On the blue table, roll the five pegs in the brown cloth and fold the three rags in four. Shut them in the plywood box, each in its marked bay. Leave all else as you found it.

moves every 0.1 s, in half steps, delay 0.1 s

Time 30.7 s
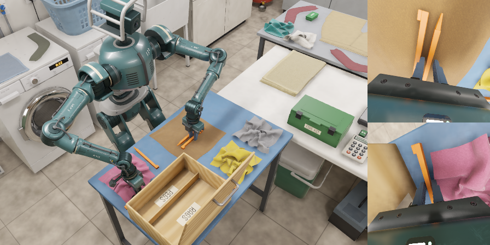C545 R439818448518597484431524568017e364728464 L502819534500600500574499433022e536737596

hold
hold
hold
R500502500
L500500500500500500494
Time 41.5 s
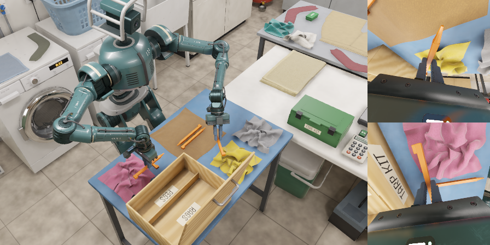C545 R449801478500600500427500568012e381721461 L533803518501585447599507513012e541739619

R563506574 L504500563501530496500
R562506572e593496506 L505502565501532496500
R562506572 L504502563501532498500
R562506572 L504502563499530497500
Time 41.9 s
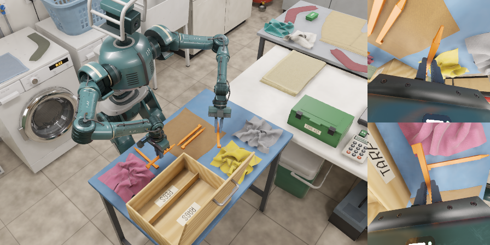C545 R462802493500600500427500568012e399721461 L534803531491585448599505492012e541737632

R562508572 L504502563499530496500
R562508572 L505500565499530496500
R562506572500498500500e587508536 L506500563501532496500
R562506572e585506542 L504502563501532496500
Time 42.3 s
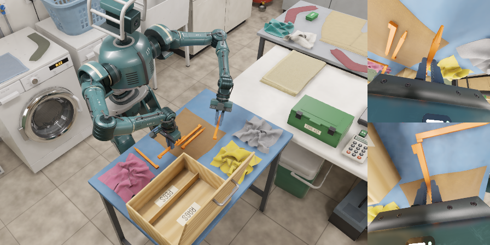C545 R475804508500600500427500568012e418723466 L534804544482585451595503470012e539736643

R562506572e578510544 L504502563501530498500
R560506571e576516549 L505500565501530498500
R559508569e569514551 L506500563501530496500
R550520557e560518548 L504502563499530496500
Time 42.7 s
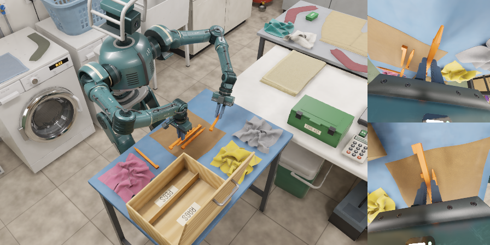C545 R488805523500600500426500567012e435725475 L535804557473586456587502450012e536735652

R538530545 L503502558499528497500
R521534524 L504500544501522498500
R509528510 L504500527501514498500
R502518501 L500500513
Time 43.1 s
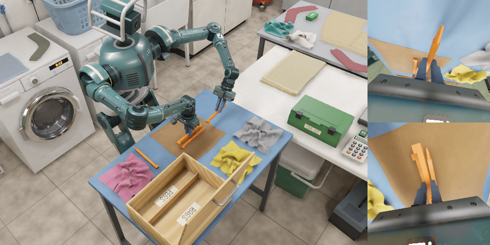C545 R496810533500600500426500567012e445729484 L536804569467586461576500435012e533735659

hold
L500500500
hold
R498502499
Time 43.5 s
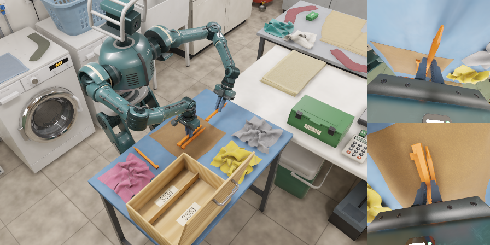C545 R496812533500600500426500567012e445731484 L536804570466586462574500433012e533735660

R499504497
R498506495
R496510494
R494514494
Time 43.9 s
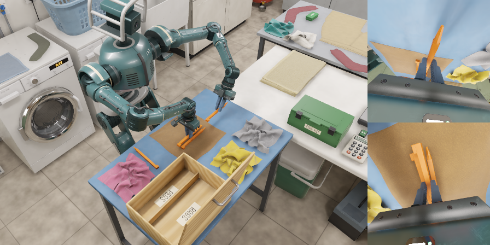C545 R496813532500600500426500567012e445731484 L536804570466586462574500433012e533735660

R495514496
R498512499
hold
hold
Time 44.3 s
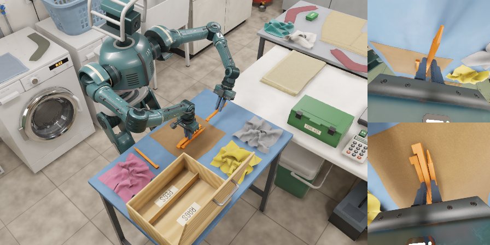C545 R495816532500600500426500567012e444733484 L536804570466586462574500433012e533735660

hold
R501500498500500500510
hold
R500500500
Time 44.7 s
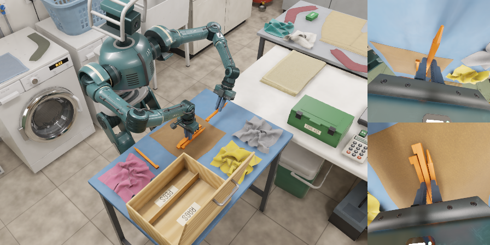C545 R495816532500600500426500567017e444733484 L536804570466586462574500433012e533735660

hold
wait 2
R499488497
R495474496500502500500
R487462489500508500500
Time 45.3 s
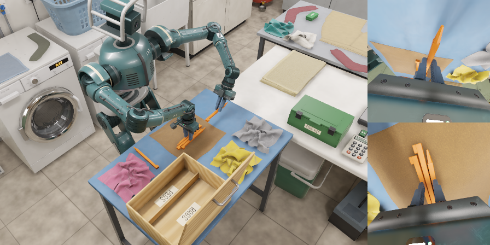C545 R495816532500600500426500567022e444732484 L536804570466586462574500433012e533735660

R480460485500514500500
R471472480499522502500
R465486478499530502500e472482476
R462496476502536501500e469488474
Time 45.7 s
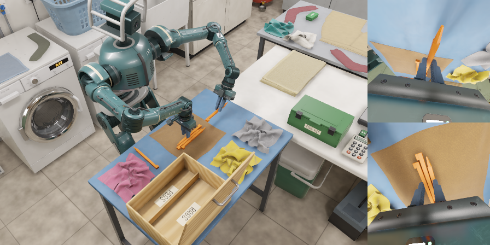C545 R491808529500600500433500574022e440728479 L536804570466586462574500433012e533735660

R462498476502536501500
R460500476500536500500
R460498474500536500500
R462498474500534500500
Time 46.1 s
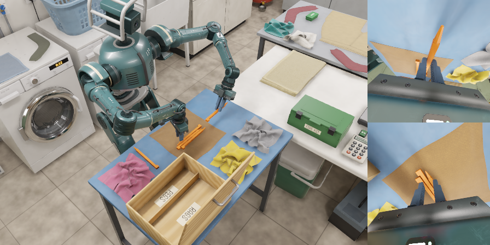C545 R483808524500600500454500589022e433726474 L536804570466586462574500433012e533735659

R462498476499534502500
R462500476499536502500 L498500499
R462500474500536500500 L493500496
R460498474500536500500 L482502483
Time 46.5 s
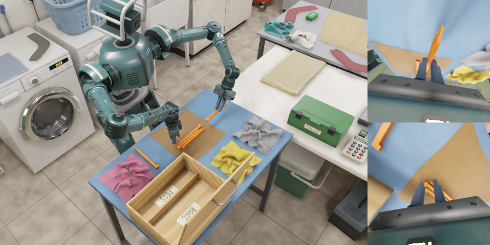C545 R475807518500600500478500597022e425726469 L536804570466586462574500433012e533735659

R460498476499536502500e458494481 L474504472
R462498474499536502500e461492485 L464504462
R462498474502536501500e455494484 L458502456
R462498474500536500500 L455502453
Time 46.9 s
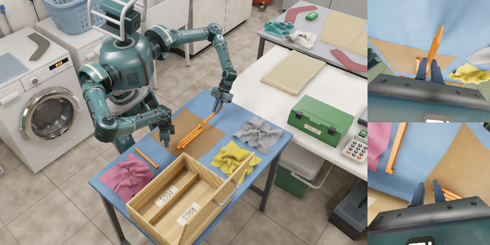C545 R467807513500600500504500600022e416725465 L531805565466586462574500433012e534736656

R462500476500534500500 L457504454
R462498476500534500500 L456504455e514504460
R462498474500536500500 L456504455e513504456
R462498474500536500500 L456504455e511508455
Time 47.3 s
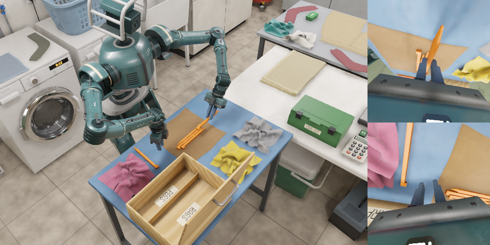C545 R459806508500600500529500596022e406725462 L522805556466586463574500433012e537737648

R462498476499536502503 L456504455e510508453
R462498476501534503500 L456504455
R462498476502534501500 L458504456
R462500476500534500500 L458504456499500502500
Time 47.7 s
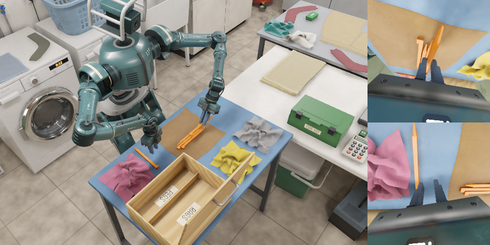C545 R452806503500600500552500585025e395725460 L513806546466586463574499433012e539738639

R465500478500532500500 L461502459
R476498483500524500500 L471502469
R485498489500516500500 L481502481
R493500496 L492502491
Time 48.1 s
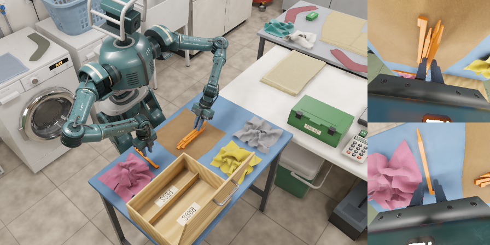C545 R445806498500600500570500571025e385725460 L505807538466586462574500433012e540741629

hold
R500500500
hold
R500500500
R497504501 L498502499
R496510507500500500497 L498504499
